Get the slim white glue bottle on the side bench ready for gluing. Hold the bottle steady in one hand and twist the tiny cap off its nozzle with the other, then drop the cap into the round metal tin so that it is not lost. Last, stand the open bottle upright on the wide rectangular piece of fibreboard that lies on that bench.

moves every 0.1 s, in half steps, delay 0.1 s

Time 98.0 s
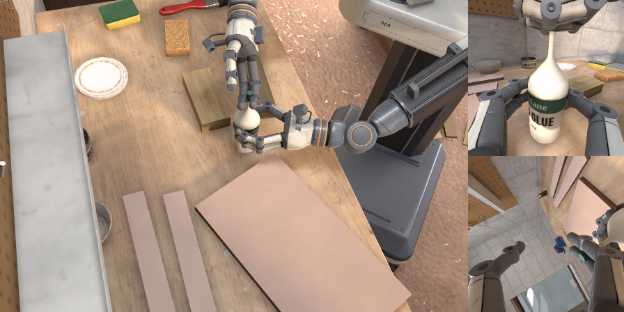C558 R508672390496525403539590521068t500458646i512540647m488545646e534655458 L512706396402509519519503598042t500532645i512473646m488473646e593691395

hold
R504496506 Lm500523493
hold
Ri500535493
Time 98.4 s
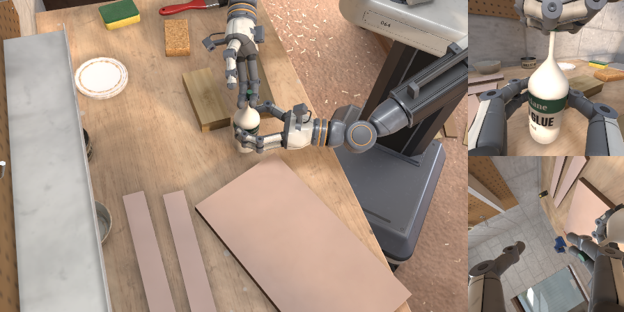C558 R508672391496524403539590521067t500458646i512540647m488544646e534655459 L512706396402509519519503598042t500532645i512474646m488473646e593691396

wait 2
Ri500516499m500483501
Ri500524497m500482501
hold
Ri500524498m500480500
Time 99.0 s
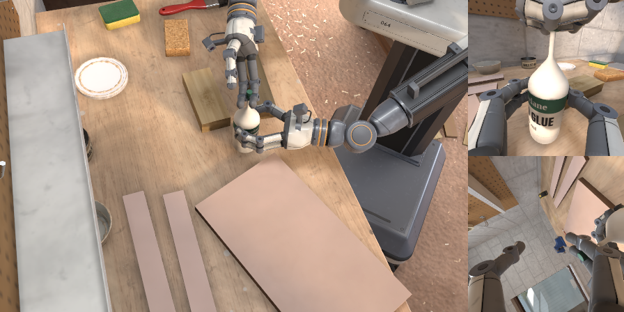C558 R508672391496524403539590521068t500458646i512539648m488547647e534655459 L512706396402509519519503598042t500532645i512474646m488473646e593691396

Ri500524497m500481500
Ri500524497
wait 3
Ri500482498m500489499
Ri500480498m500488499
Ri500485499
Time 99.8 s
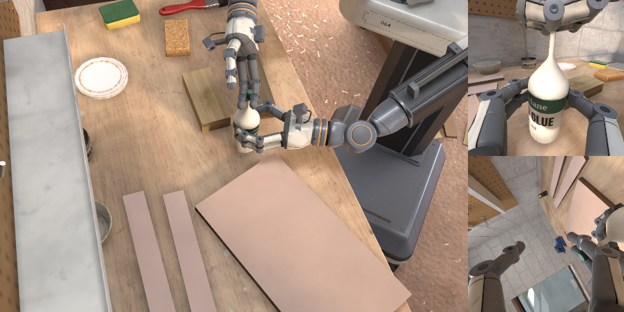C558 R508672391496525403539589521068t500458646i512539648m488548647e534655459 L512706396402509519519504598042t500532645i512473646m488473646e593691396

Ri501498500m499493500
Ri502502501m499492500
Ri502501500m498490499
Ri502500500m498489499
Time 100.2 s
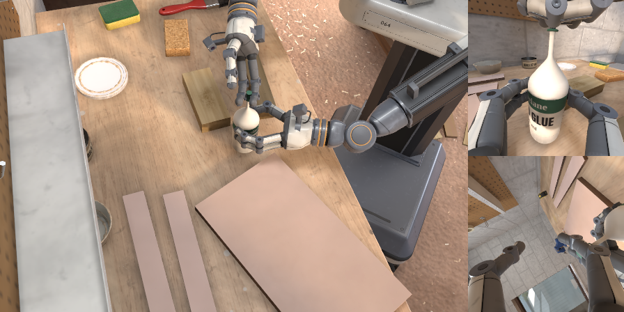C558 R508672391496525403540589521059t500458646i512526648m488541645e535655459 L512706396402509518519503598042t500532645i512473646m488473646e593691396

hold
R502494502
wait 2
Ri500486500
Ri500485499
Ri500487499
Ri501499501m500497500
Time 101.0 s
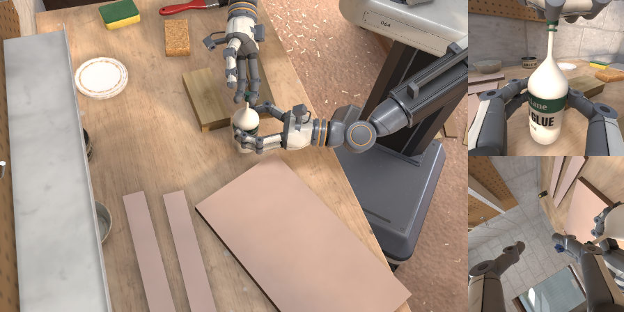C558 R508671391496525403540589521051t500458646i512515647m488536645e535655459 L512706396402509518519503598042t500532645i512473646m488473646e593691396

Ri500496500m500497500
hold
hold
Ri500498499
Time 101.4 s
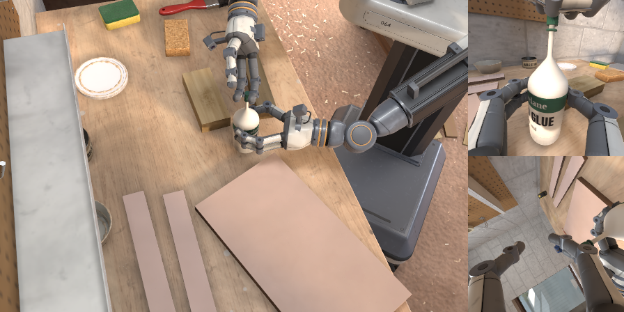C558 R508672391496525403540589522048t500458646i512511648m488533645e535655459 L512706396402509518519503598042t500532645i512473646m488473646e593691395

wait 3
R506494500500494500500
R510488498500490500500
R510486498500490500500
R508488498500490500500
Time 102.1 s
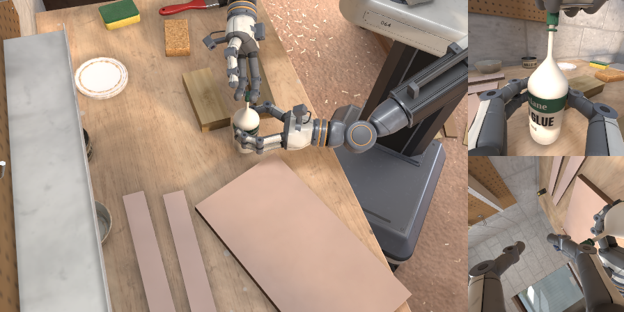C558 R509670391500525403539589523046t500458646i512510647m488532645e533654458 L512706396402509518519503598042t500532645i512473646m488473646e593691395

R506492500
hold
R502496500
hold
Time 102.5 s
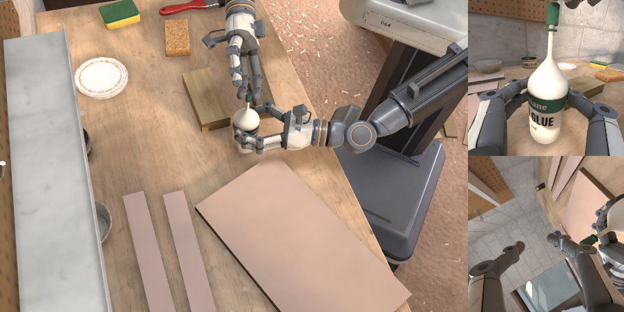C558 R510669391504525403539589525046t500458646i512510647m488532645e532653458 L512706396402509518519502598042t500532645i512473646m488472646e593691395

hold
hold
Ri500486492m500509501
hold
Ri500488492
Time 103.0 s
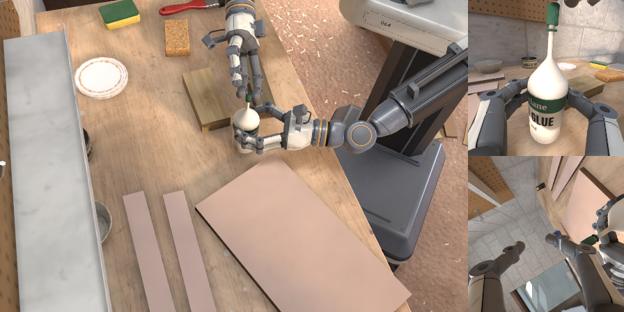C558 R510669391504525403539589525045t500458646i512503643m488536646e532653458 L512706396402509518519502598042t500532645i512473646m488472646e593691395

Ri500492493
Ri500495493
Ri500496495
hold
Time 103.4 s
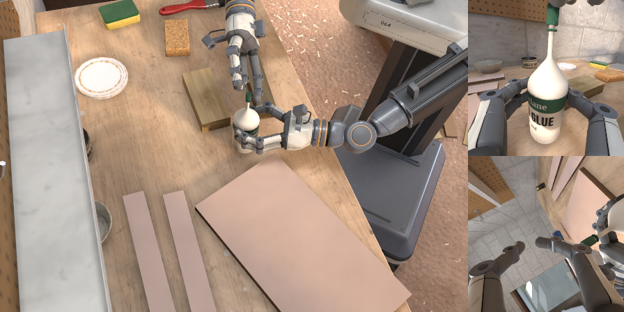C558 R510669391504525403539589525042t500458646i512493634m488541646e532653458 L512706396402509518519502598042t500532645i512473646m488472646e593691395

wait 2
R500498492498500498500
R498498484494502494500
R496498478488506488500
R492498478484508484500
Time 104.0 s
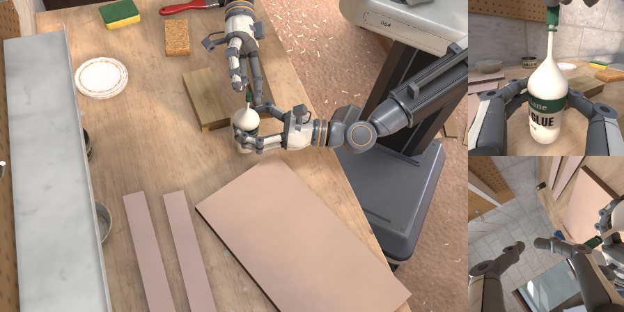C558 R510669389503522403541588522042t500458646i512492633m488541646e531655456 L512706396402509518519502598042t500532645i512473646m488472646e593691395

R492500482482508480500
R490502486482508478500
R492504492482508478500
R492506498482510480500
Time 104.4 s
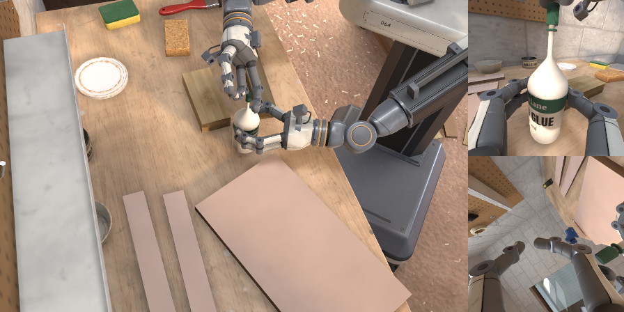C558 R507669385500509400555583508042t500458646i512492633m488541646e531662455 L512706396402509518519503598042t500532645i512473646m488472646e593691395

R494508502482508482500
R496510504486506486500
R498510502492504492500
R500510502
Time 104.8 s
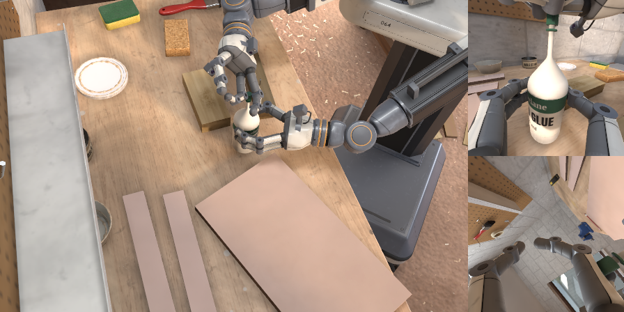C558 R506671385495498400564577495041t500458646i512491633m488541646e532668455 L512706396402509518519502598042t500532645i512473646m488472646e593691395

R502510500i500501501m500500501
R500508500
R502504500i500502501m500500501
R502502500i500502501
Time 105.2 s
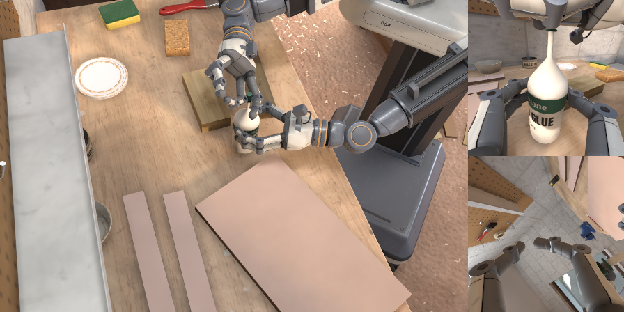C558 R506674385495497400564576495042t500458646i512491633m488541647e532670455 L512706396402509518518502598042t500532645i512473646m488472646e593691395

hold
R500500500
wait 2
R500494500500500502500i500499500
R496490500500500504500i500499500
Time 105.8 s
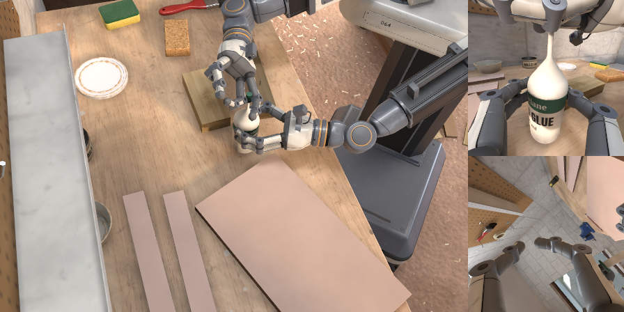C558 R506674385495498400564576495042t500458646i512492633m488541647e532670455 L512706396402509518519502598042t500532645i512473646m488472646e593691395

R496486502498500510500t500499500i500501500m500501500
R498486502498500514500t500497500i500503500m500502500
R502486500500500514500t500496500i500504501m500504500
R504488500500500514500t500495500i500505501m500504500
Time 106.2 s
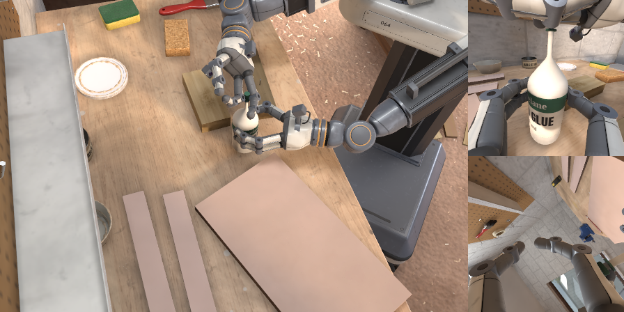C558 R505672385495497400560580495044t500457646i512493633m488543647e531669455 L511706396402509518518502598042t500532645i512473646m488472646e592691395

R508490500500500516500t500497500i500523509m500504500
R508492500500498518500t500501500i500539512m500503500
R508492500500498518500t500504500i500550509
R508496500500500516500t500505500i500549504
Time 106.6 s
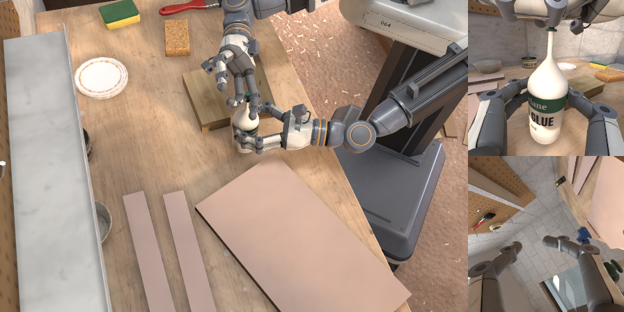C558 R506670385496497400549587495063t500454646i512514643m488553646e532667455 L512706396402509518519502598042t500532645i512473646m488472646e593691396

R506500500500500512500i500548498m500494501
R504502502500500508500i500543495m500489502
Ri500539492m500484503
Ri500535490m500480504
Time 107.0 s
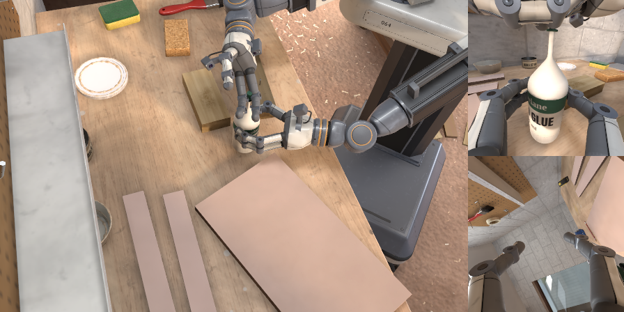C558 R507669385495497400543590496075t500457646i512538649m488562643e533666455 L512706396402509518519503598042t500532645i512473646m488472646e593691396

Rm500477505
Ri500532489m500475505
Ri500531490m500473505
Ri500531490m500470505
R502508502498496500500m500467505
R508508500498484500500i500532490m500466505
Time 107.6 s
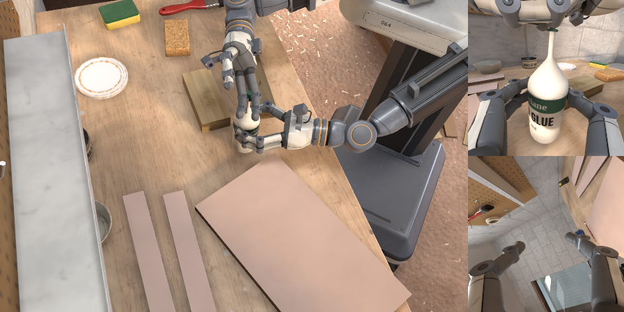C558 R507669385496498400542591496074t500458646i512537648m488560643e532666455 L512706396402509518519503598042t500532645i512473646m488472646e593691396

R512508498498470500500m500464505
R514508496498462500500i500533491m500462505
R516508496498458500500m500461504
R518506498498458500500m500460504
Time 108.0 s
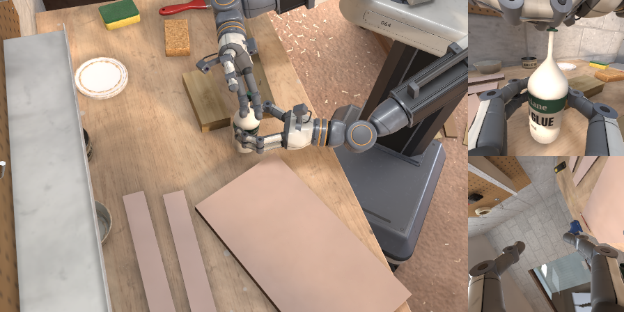C558 R510669384517497401541591505071t500458646i512533647m488557645e521666452 L512706396402509518518503598042t500532645i512473646m488472646e593691396

R516506500498462500500m500461503
R512506502498474498500i500537492
R508506502500486498500
hold
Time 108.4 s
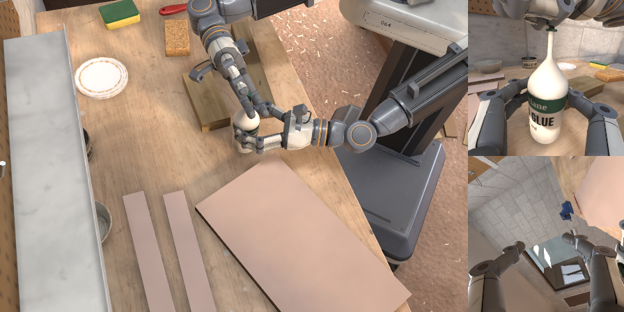C558 R512669384538497407538592513069t500458646i512533647m488554646e513667449 L512706396402509518518503598042t500532645i512473646m488472646e593691396

hold
R506504502500492496500i500536491m500464501 L500500498500508500500
R508504502500486496500 L500500498500516500500
R510504502500480496500m500464501 L500500496500524500500
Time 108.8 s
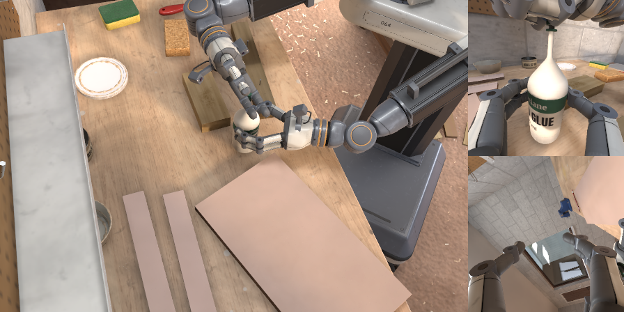C558 R513669384542498409537592514068t500458646i512534647m488552646e510667447 L512706396403509521522502598042t500532645i512473646m488473646e592691393

R512504502500476496500 L500500498498528500500
R512504502502472496500 L500500496498532500500
R514504504502472496500m500467502 L500500496500534500500
R512502504502474496500 L500500494500532500500
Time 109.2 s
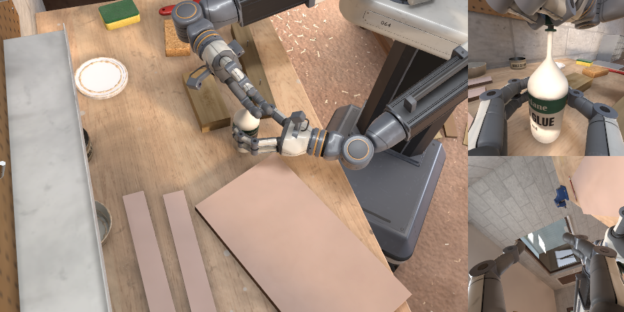C558 R515669384557498418534592520067t500458646i512534647m488550646e503667443 L512706396409509540540502591042t500532645i512473646m488473646e587692383

R512502504502476496500 L500500494498530502500
R510502504502482494500m500468502 L500500494498522502500
R508502504502488496500 L502500494498514500500
R506502502502494496500
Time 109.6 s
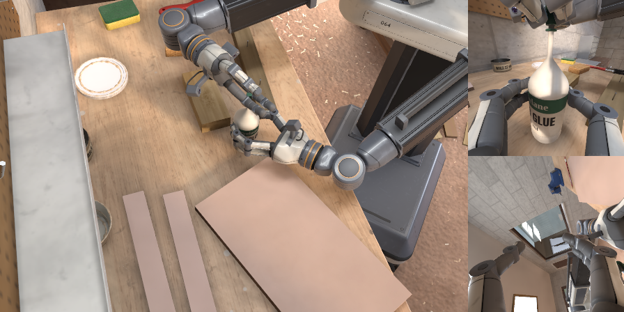C558 R517669384567497426531592524068t500458646i512534647m488551646e499667439 L512706396416508554555502584042t500533645i512474646m488473646e583693376

hold
hold
Ri500517498m500490503
Ri500499500m500512500
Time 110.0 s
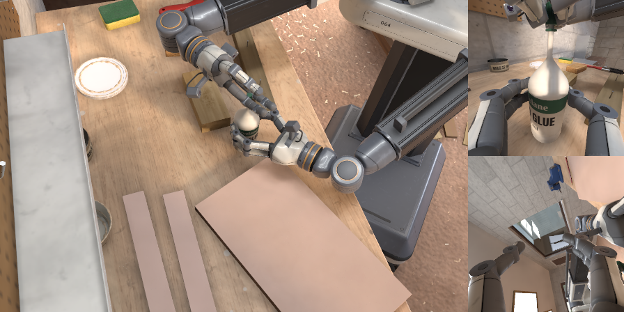C558 R517669384569497427530592525068t500458646i512534647m488552646e499667438 L512706396418509556557502582042t500533645i512473646m488473646e582692375

Rm500514499
R504502502m500512499
Rm500509499
Rm500505501 L500500496
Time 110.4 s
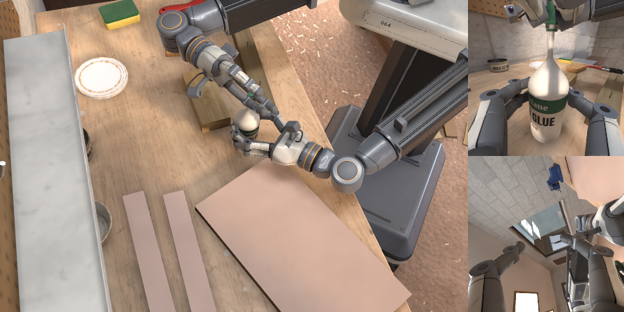C558 R517669384568497427531592526074t500458646i512530647m488568645e499668438 L512706396418509556557502582042t500533645i512474646m488473646e582692375

Ri500502500m500499502
hold
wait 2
R500498498508500492500
R496496494514500484500
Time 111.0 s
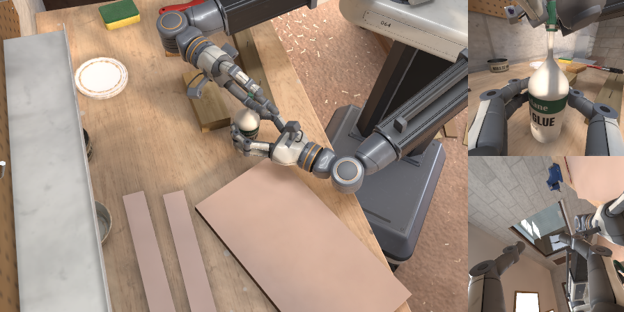C558 R517669384569497427532591526075t500458646i512528647m488572645e498668438 L512706396418509557557502582042t500533645i512474646m488473646e582692375

R496488494514500484500
R496478498512500488500
R494468506
R488466514
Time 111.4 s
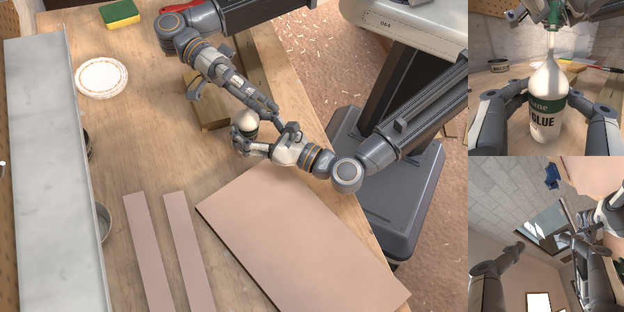C558 R516667383569496427541585534077t500458646i512528647m488575644e497666438 L512706396418509557557503582042t500532645i512474646m488473646e582692375

R482474522
R478484524i500501500
R480490522
R486494518
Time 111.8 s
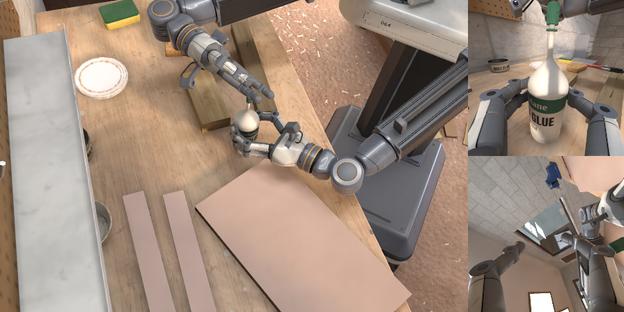C558 R512663388568497427541585534075t500458646i512532647m488569647e493662442 L512706396418509557557503582042t500532645i512473646m488473646e582692374

R494496510
R498498504
hold
hold
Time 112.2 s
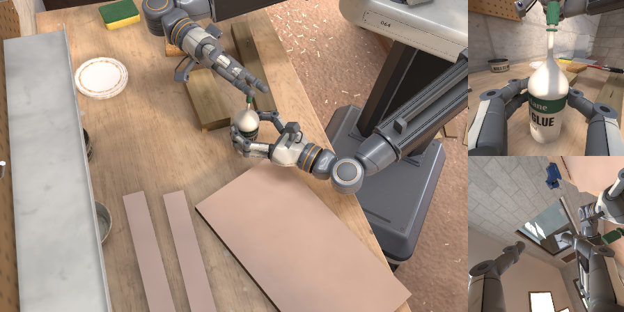C558 R510663389568497427541585535075t500458646i512532647m488569647e492662443 L512706396418509557557503582042t500532645i512473646m488473646e582692374

hold
R502492504512506504500t500508500i500494500m500492500
R504488506526514506500t500511500m500488500
R506484508542516511500t500511500i500494500m500489500
R506484508554514515500t500512500i500495500m500489500
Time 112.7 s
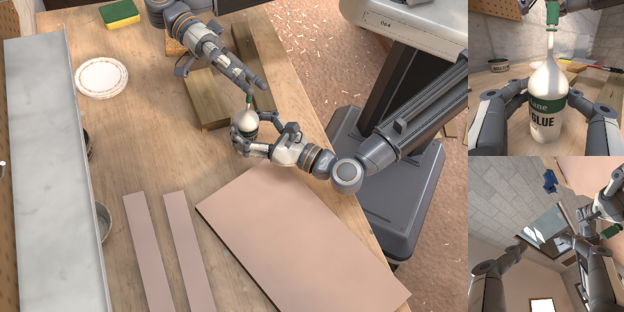C558 R510662390564508423541581542061t500466646i512527647m488560647e496653446 L512706396418509557557503582042t500532645i512473646m488473646e582692374

R506488510562514519500t500505500m500489500
R508494510564512521500t500506500m500489500
R508502510564512523500m500489500
R508508510564510525500m500489500
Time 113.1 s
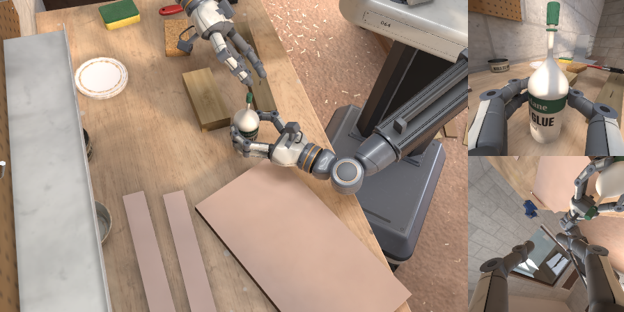C558 R511661392553549431537560571044t500474646i512523647m488547647e503633443 L512706396418509557557503582042t500532645i512473646m488473646e582692374

R508516510564510527500m500489500
R508520508562512529500m500488500
R508526506560516529500m500488500
R508530506556518531500m500488500
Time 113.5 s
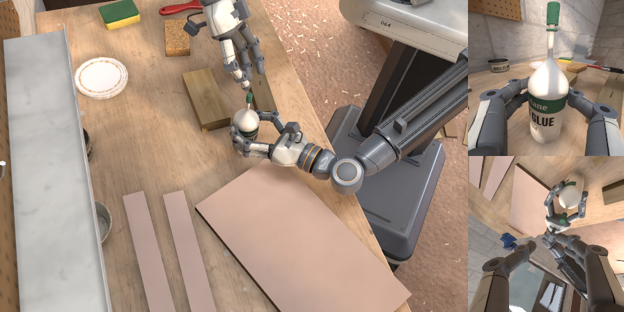C558 R512665394538580454536534587037t500476646i512523647m488536647e511623434 L512706396418509557557503582042t500532645i512473646m488473646e582692374

R508530504552518531500t500503499i500498499m500499499
R508526502544520529500t500500499i500500499m500494500
R506522502536518528500t500499500m500496500
R504518502528516524500i500501500
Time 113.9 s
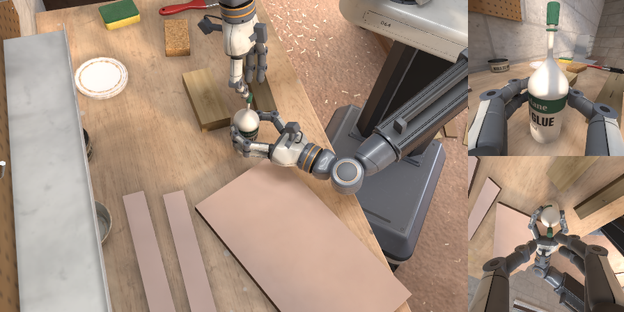C558 R513673396512598487546506589030t500477645i512522646m488527647e526620417 L512706396418509557557503582042t500532645i512473646m488473646e582692374

R504514500520512518500
R504508500512510512500
R502504500506504506500
hold
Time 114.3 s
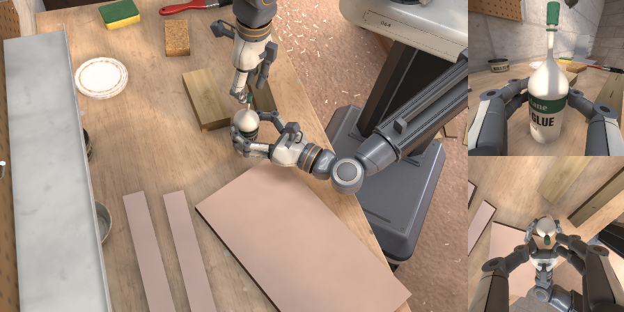C558 R513676396501600499552500585030t500476646i512523646m488523647e530621413 L512706396418509557557503582042t500532645i512473646m488473646e582692374

R502498500500500500500
hold
hold
R504508500t500504500i500496500m500495500
R504518498t500505500i500495500
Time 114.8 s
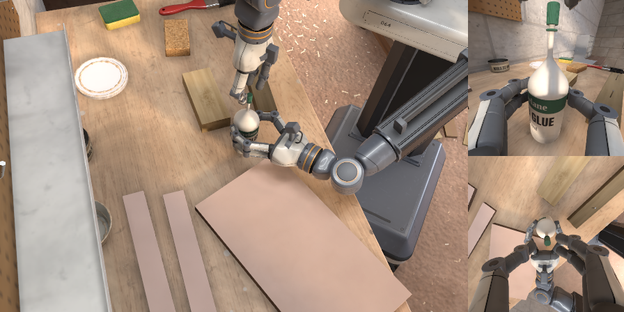C558 R513677396501600500553500585029t500476646i512522646m488523647e531622412 L512706396418509557557503582042t500532645i512473646m488473646e582692374

R504522498t500505500m500494500
R502516498t500505500i500495500m500494500
R502508500t500505500i500495500m500494500
Rt500505500i500495500m500494500
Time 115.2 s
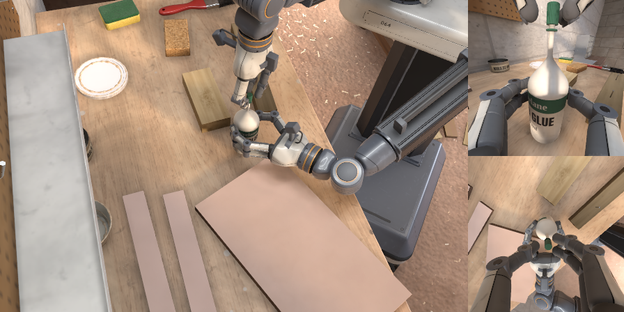C558 R513680395501600500552500585016t500483646i512516646m488515647e531625412 L512706396418509557557503582042t500532645i512473646m488473646e582692374

R502498502t500505500i500495500m500494500
Rt500505500i500495500m500494500
Rt500505500i500495500m500494500
R502498502500496500500t500505500i500495500m500494500
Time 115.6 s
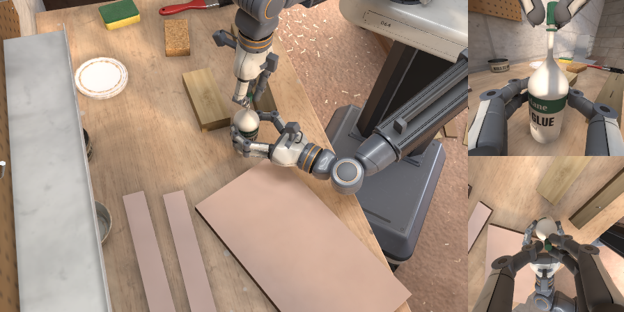C558 R513681395501600500552500585005t500488646i512511647m488510647e531625412 L512706396418509557557503582042t500532645i512473646m488473646e582692374

R502496500500474500500t500505500i500495500
R502496500500448500500t500502499i500498499m500498499
R504498500500420500500t500505497i500496498m500496497
R504498502500400500500t500508495i500494496m500494496
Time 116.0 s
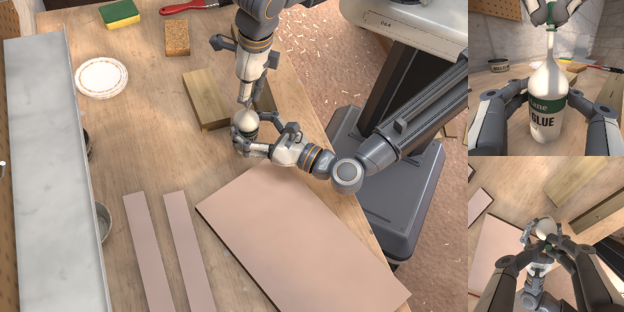C558 R513681395501600500521500598000t500490646i512509647m488506647e531625412 L512706396418509557557503582042t500532645i512473646m488473646e582692374

R504496502498390500500t500507496i500495497
R504496502498388500500t500507497i500495498
R504496502498388500500t500505498m500497499
R504496502500388500500i500496499
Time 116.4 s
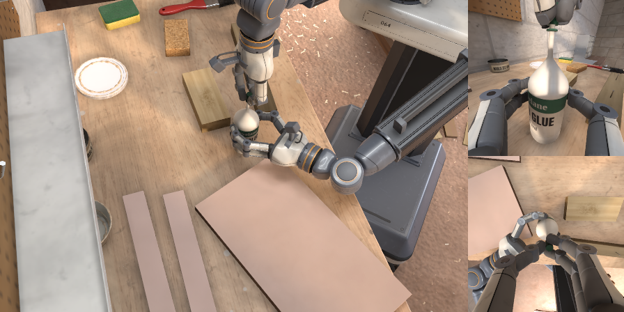C558 R514681395500600500453500588000t500493644i512509646m488503645e532625412 L511706396418509557557503582042t500532645i512473646m488473646e582692375

R504494504500388500500t500503499i500496499m500499500
R504494504498388500500
R502496504498388498500
R500496504500388500500t500504498i500495498
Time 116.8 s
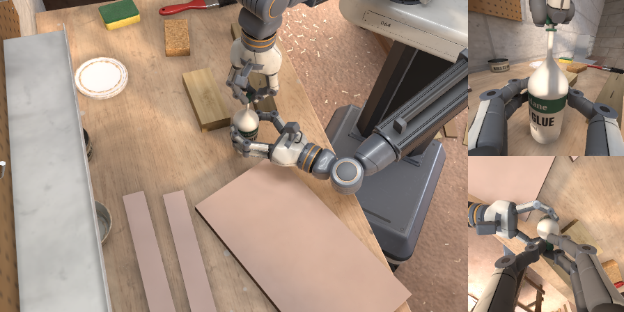C558 R515680396500600500404500527000t500493644i512510647m488501644e532625412 L511706396418509557557503582042t500532645i512473646m488473646e582692375

R500496504500388500500
R500496504500388500500t500505498i500494498m500501501 Li500528489
R500496502498388500500t500506498m500501501
R500496502498388500500t500506497i500492497m500501500
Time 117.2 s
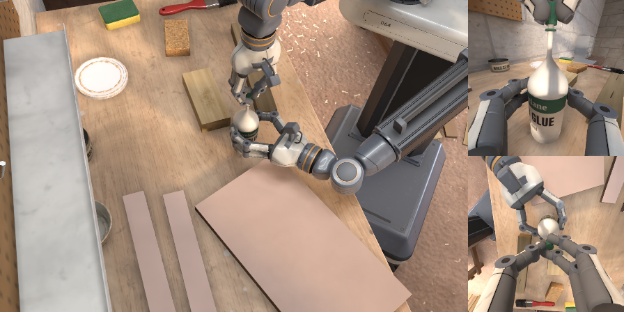C558 R514680396500600500419500441000t500493644i512509647m488498643e532625413 L511706395418509556557502582042t500532645i512473646m488473646e582692374

R498496502500388500500m500502501
R498498502500388500500t500506497m500502501
R498496500500388498500
R498496498500388498500
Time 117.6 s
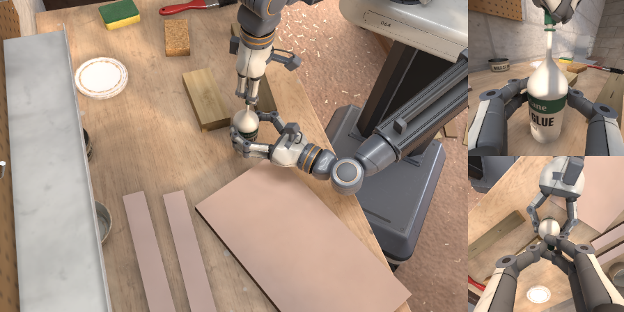C558 R514680397500600500476500403000t500495643i512505645m488496642e532625413 L511706395418509556557502582042t500532645i512473646m488473646e582692374

R498496498498388500500t500505498
R500498498498388500500
R500498496498388500500
R500498496500386500500 L500500504
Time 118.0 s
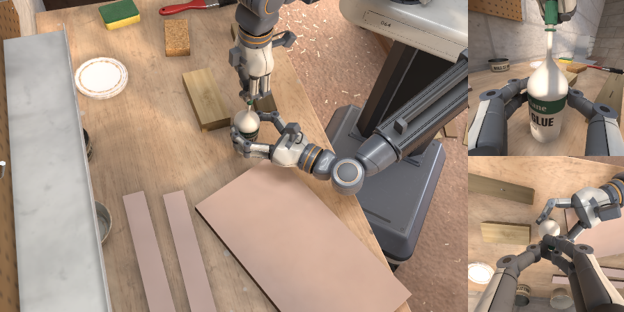C558 R513680397500600500562500421000t500496643i512503644m488496642e531625413 L512706395418509557557502582042t500532644i512473646m488473646e582692374

R502498496500386500500
R504498496500388498500m500502501
R504498496500388498500
R504498496498390500500
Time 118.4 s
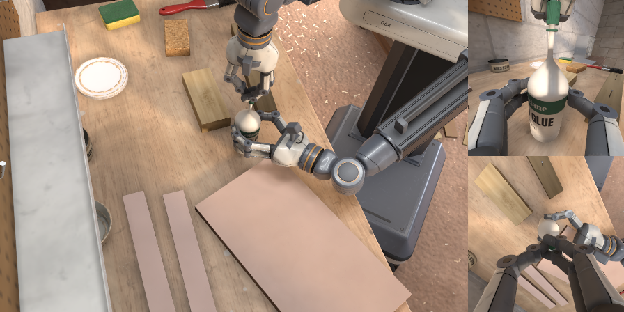C558 R513679396500600500600500490000t500496643i512503644m488496642e530624412 L512706396418509557557503582042t500532645i512473646m488473646e582692374

R504498498498400500500
R504496498500418500500
R504494500500452500500
R506490500500482500500
